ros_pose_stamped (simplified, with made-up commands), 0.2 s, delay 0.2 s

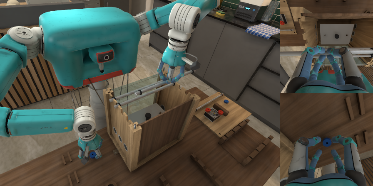R 407 -180 14, 0 0 -100, -95 -32 0, 42, tips 0 -28 123, 27 0 123, 0 28 123, -27 0 123. L 437 137 309, 0 -2 -100, 73 -69 1, 11, tips 0 12 121, 14 0 122, 0 -12 122, -12 0 122. Base. Camera 769 -221 650, -61 43 -66, 52 85 7
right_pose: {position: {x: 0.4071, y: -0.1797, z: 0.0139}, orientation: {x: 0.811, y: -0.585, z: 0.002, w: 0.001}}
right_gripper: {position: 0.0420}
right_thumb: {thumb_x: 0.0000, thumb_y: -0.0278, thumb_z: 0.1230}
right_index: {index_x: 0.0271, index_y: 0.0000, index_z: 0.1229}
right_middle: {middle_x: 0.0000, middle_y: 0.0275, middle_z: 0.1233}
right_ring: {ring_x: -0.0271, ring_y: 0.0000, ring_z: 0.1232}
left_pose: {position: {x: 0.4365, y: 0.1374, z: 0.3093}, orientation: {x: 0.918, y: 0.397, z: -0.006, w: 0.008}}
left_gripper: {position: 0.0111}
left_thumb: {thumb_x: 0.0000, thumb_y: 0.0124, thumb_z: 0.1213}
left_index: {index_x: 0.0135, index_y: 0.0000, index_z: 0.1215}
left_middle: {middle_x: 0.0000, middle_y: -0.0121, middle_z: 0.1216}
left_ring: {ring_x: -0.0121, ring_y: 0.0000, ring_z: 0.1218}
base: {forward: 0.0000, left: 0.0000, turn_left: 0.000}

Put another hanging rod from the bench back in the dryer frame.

right_pose: {position: {x: 0.4074, y: -0.1797, z: 0.0145}, orientation: {x: 0.811, y: -0.585, z: 0.001, w: 0.001}}
right_gripper: {position: 0.0422}
right_thumb: {thumb_x: 0.0000, thumb_y: -0.0274, thumb_z: 0.1232}
right_index: {index_x: 0.0274, index_y: 0.0000, index_z: 0.1230}
right_middle: {middle_x: 0.0000, middle_y: 0.0284, middle_z: 0.1226}
right_ring: {ring_x: -0.0269, ring_y: 0.0000, ring_z: 0.1229}
left_pose: {position: {x: 0.4502, y: 0.0737, z: 0.2885}, orientation: {x: 0.920, y: 0.393, z: -0.009, w: 0.014}}
left_gripper: {position: 0.0001}
left_thumb: {thumb_x: 0.0000, thumb_y: 0.0014, thumb_z: 0.1156}
left_index: {index_x: -0.0063, index_y: 0.0005, index_z: 0.1089}
left_middle: {middle_x: 0.0020, middle_y: 0.0069, middle_z: 0.1096}
left_ring: {ring_x: 0.0079, ring_y: 0.0010, ring_z: 0.1087}
base: {forward: 0.0001, left: 0.0000, turn_left: 0.001}
